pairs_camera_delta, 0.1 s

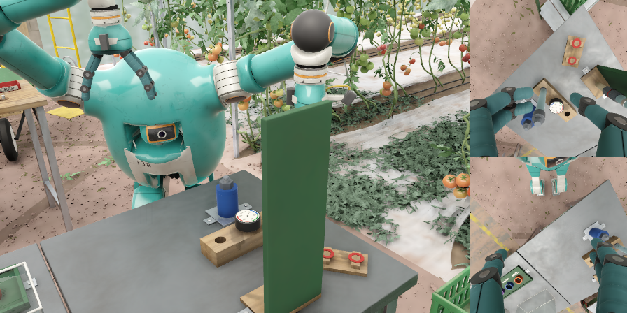R -258 -141 929, 4 91 42, 100 -4 -2, 126, tips 0 -75 146, 12 74 147, -12 74 147. L 141 -5 824, 4 90 43, -17 43 -89, 53, tips 0 41 142, 12 -29 131, -12 -29 131. Base. Camera 542, -4 -91 -42

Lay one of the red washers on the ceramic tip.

R: position x=+0 y=+0 z=+0 | L: position x=+21 y=+52 z=-21 rotation rx=-1.6 ry=-22.3 rz=-11.2 grip=-11 thumb thumb_x=+0 thumb_y=-11 thumb_z=-13 index index_x=+0 index_y=+1 index_z=-1 middle middle_x=+0 middle_y=+3 middle_z=-1 | base forward=+0 left=+0 turn_left=+0.0
